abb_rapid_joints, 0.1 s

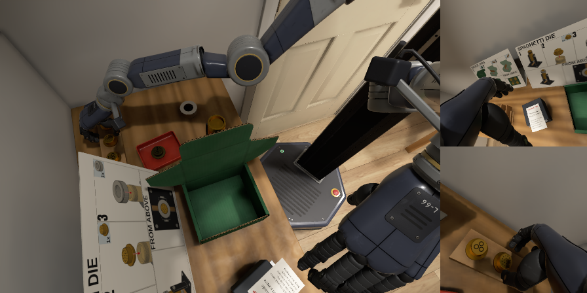R joints 29 52 31 27 -14 -40 -17, 602 -567 57, 0 0 -100, 85 -52 0, 43, tips 15 18 124, 24 76 125, 6 76 125, -10 41 66, -21 39 59. L joints -63 65 43 97 -55 -98 -8, 503 3 387, 0 0 -100, -100 0 0, 96, tips 15 12 123, 21 -106 124, 4 -106 125, -13 -107 122, -28 -104 102. Torso joints 695. Base. Camera 641 -93 716, -35 -27 -90, -68 74 4
T_ROB_R: MoveAbsJ [29.0,52.4,30.7,27.1,-14.3,-40.5,-17.0], vmax, fine, tool0;
T_ROB_R: g_MoveTo 43.2;
T_ROB_R: Set_thumb [15.2,17.6,124.2];
T_ROB_R: Set_index [23.5,76.0,125.2];
T_ROB_R: Set_middle [6.1,75.6,125.4];
T_ROB_R: Set_ring [-10.1,40.5,66.0];
T_ROB_R: Set_little [-21.1,38.9,59.5];
T_ROB_L: MoveAbsJ [-63.3,65.4,43.2,96.6,-55.2,-98.3,-7.5], vmax, fine, tool0;
T_ROB_L: g_MoveTo 96.0;
T_ROB_L: Set_thumb [15.1,12.0,123.1];
T_ROB_L: Set_index [21.1,-105.7,124.2];
T_ROB_L: Set_middle [4.0,-106.2,125.3];
T_ROB_L: Set_ring [-12.5,-106.9,121.5];
T_ROB_L: Set_little [-28.1,-104.4,102.2];
Set_torso [694.7];
Set_base [0.0,0.0,0.0];

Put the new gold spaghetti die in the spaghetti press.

T_ROB_R: MoveAbsJ [30.5,52.9,30.3,21.8,-14.6,-36.1,-16.9], vmax, fine, tool0;
T_ROB_R: g_MoveTo 26.8;
T_ROB_R: Set_thumb [15.3,29.6,124.2];
T_ROB_R: Set_index [23.5,64.0,125.2];
T_ROB_R: Set_middle [6.1,63.6,125.4];
T_ROB_R: Set_ring [-10.2,40.2,65.5];
T_ROB_R: Set_little [-20.8,38.9,59.4];
Set_base [-0.1,0.0,0.0];
